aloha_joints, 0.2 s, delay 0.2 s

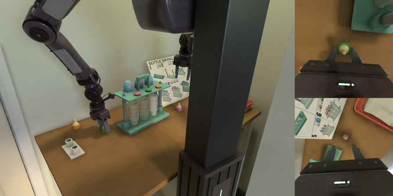R joints -16 -4 13 114 -8 -89 44, 389 -291 211, 13 -3 -99, -76 -64 -8, 53. L joints 55 30 -118 67 -31 -7 51, 407 180 17, 3 -14 -99, -97 -22 0, 42. Torso joints 944. Base. Camera -421 394 556, 79 -45 -41, -50 -87 -1
[0.963, 0.518, -2.057, 1.172, -0.540, -0.128, 0.896, 0.38, -0.276, -0.073, 0.235, 1.987, -0.135, -1.561, 0.765, 0.49, 0.944, 0.000, 0.000, 0.000]

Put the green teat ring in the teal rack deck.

[0.971, 0.530, -2.055, 1.194, -0.546, -0.135, 0.898, 0.28, -0.277, -0.073, 0.235, 1.987, -0.135, -1.561, 0.766, 0.49, 0.945, 0.000, 0.000, 0.000]
